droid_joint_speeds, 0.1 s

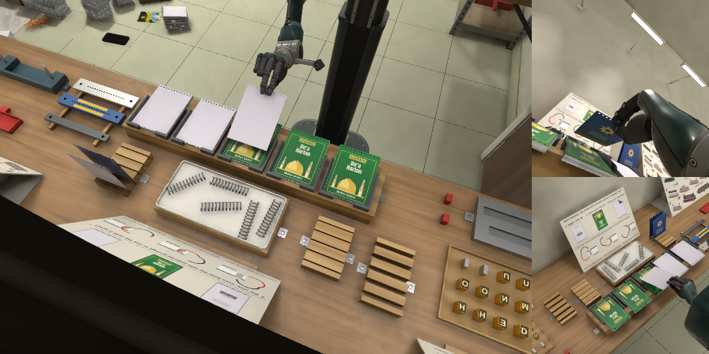R joints -43 13 -10 112 22 47 -18, 345 -152 145, 97 1 -25, 25 -2 97, 0, tips 15 40 124, 24 51 125, 6 52 125, -10 43 56, -22 42 51. Torso joints 787. Base. Camera 935 83 817, -46 -18 -87, -38 93 1

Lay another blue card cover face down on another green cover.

[0.00, 0.00, 0.00, 0.00, 0.00, 0.00, 0.00, 1.00, 0.000, 0.000, 0.000, 0.000, 0.000, 0.000, 0.000, 0.000, 0.000, 0.000, 0.000, 0.000, 0.000, 0.000, 0.000, 0.000, 0.000, 0.000, 0.00]
